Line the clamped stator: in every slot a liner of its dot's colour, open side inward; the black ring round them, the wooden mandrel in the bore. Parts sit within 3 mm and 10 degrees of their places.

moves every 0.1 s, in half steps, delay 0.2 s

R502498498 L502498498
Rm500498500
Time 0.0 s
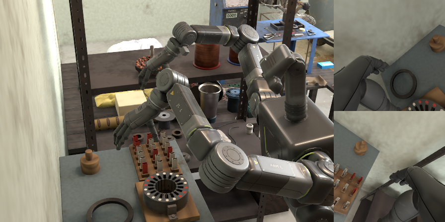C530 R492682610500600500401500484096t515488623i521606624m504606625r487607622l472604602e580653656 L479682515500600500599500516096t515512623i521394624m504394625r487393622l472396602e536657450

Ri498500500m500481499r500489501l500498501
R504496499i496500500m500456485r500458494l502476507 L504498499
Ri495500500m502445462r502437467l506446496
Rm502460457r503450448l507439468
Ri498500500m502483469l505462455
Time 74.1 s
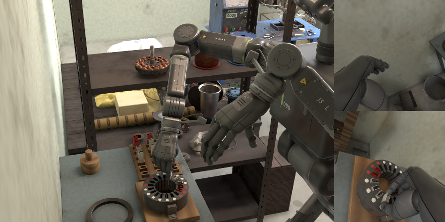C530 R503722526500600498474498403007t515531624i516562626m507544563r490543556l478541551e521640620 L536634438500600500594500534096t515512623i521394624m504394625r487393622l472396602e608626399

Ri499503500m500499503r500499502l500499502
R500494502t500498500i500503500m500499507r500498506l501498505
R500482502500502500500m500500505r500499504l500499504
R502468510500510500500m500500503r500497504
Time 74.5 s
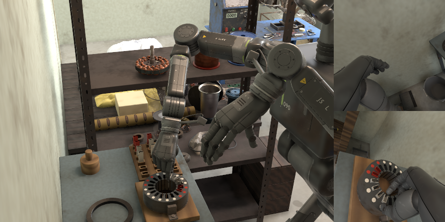C530 R504722526500600498474498403011t515528624i515565625m507544565r490543557l478541552e521640620 L536634438500600500594500534096t515512623i521394624m504394625r487393622l472396602e608626399

R503456532500530500500m500500502r500498504l500500502
R503458565502552500500
R501474604502574500500m500500502
R502490627500584500500m500500502r500500502l500500502e579520593
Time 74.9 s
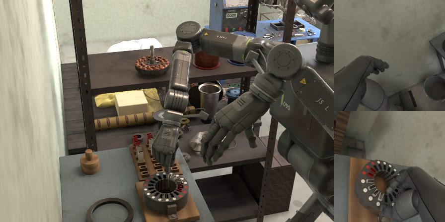C530 R503716530500600498461498408013t515528624i515567625m507543570r490539563l478540556e523639624 L536634437500600500594500534096t515512623i521394624m504394625r487393622l472396602e608626399

R503498629500582500500m500500502e578512581
R502504616502576500500m499500502
R502514598502566498500m499500502r500501501l501500501
R501520578502554498500m500500502
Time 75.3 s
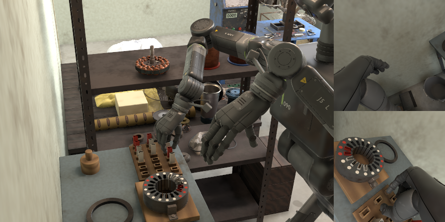C530 R504714554499600499419498441013t515527624i515567625m507543572r490539565l478540558e538642642 L536634438500600500594500534096t515512623i521394624m504394625r487393622l472396602e608626399

R501528557502540498500
R501528539502526500500
R499524525
R501516514
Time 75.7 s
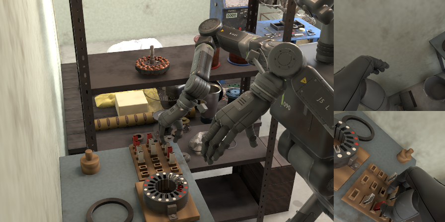C530 R504718569500600499404500472013t515527624i515567625m507543574r490540566l479540559e546644649 L536634438500600500594500534096t515512623i521394624m504394625r487393622l472396602e608626399

hold
hold
hold
hold
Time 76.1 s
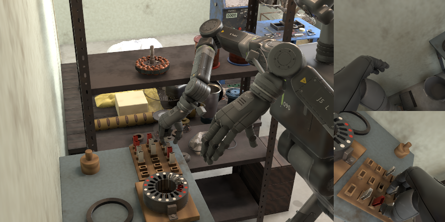C530 R504721572500600500403500475013t515527624i515567625m507543574r490540566l479540559e548645650 L536634438500600500594500534096t515512623i521394624m504394625r487393622l472396602e608626399

hold
R500498498
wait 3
R500520500
R502538500t500502500i499497500
R502538500t500504500i500495500
R500520500i500495500
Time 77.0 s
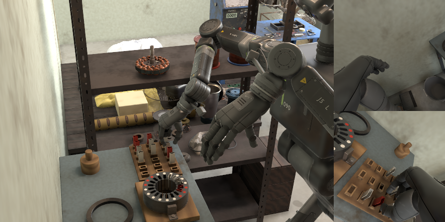C530 R504722571499600500403500475013t515527624i515567625m507543574r490540566l479540559e547645649 L536634438500600500594500534096t515512623i521394624m504394625r487393622l472396602e608626399

R500506500t500499500i500498500
Rt501504499i501495498m500500499r500500499
Rt501509498i502491497m500500497r500500497l500500498
Rt501510498i501491497
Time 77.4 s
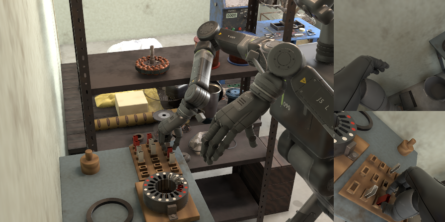C530 R504728571500600500403500475007t515530624i515562626m507543574r490540566l479540559e546647648 L536634438500600500594500534096t515512623i521394624m504394625r487393622l472396602e608626399

Ri501492498m500500497r500500497l501500497
R500492498m500500497r500500497
R500478498m500500497r500500497l501501498
R500454500m500500497r500500497l500500498
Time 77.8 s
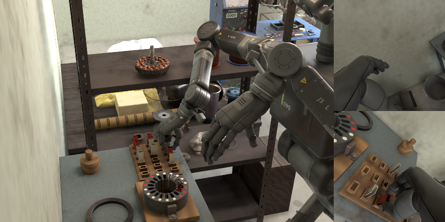C530 R504728572500600500403500475004t515532624i516560625m507543571r490540563l479540557e546647648 L536634438500600500594500534096t515512623i521394624m504394625r487393622l472396602e608626399

R502430500
R502418500498492498500m500500497r500501497l500500498
R502422498497478497500
R502436475496454493500m500500497r500501498l500501498
